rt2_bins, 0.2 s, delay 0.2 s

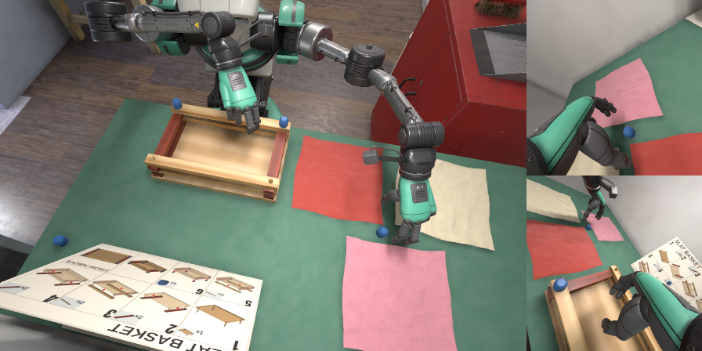R 549 112 957, -1 -1 -100, 88 48 -1, 45, tips 15 17 124, 24 77 126, 6 77 125, -10 40 66, -21 39 59. L 756 489 880, 0 0 -100, -97 -26 0, 82, tips 15 2 125, 24 -95 126, 6 -96 125, -10 -41 66, -21 -39 59. Base. Camera 1012 198 1511, -48 -4 -88, -10 99 1

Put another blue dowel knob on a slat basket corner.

0 142 100 128 127 127 116 137 128 128 128 128 128 128 128 128 128 128 128 128 128 128 128 129 128 124 128 128 128 72 128 125 128 128 130 128 128 131 128 128 128 128 128 128 128 128 128 128
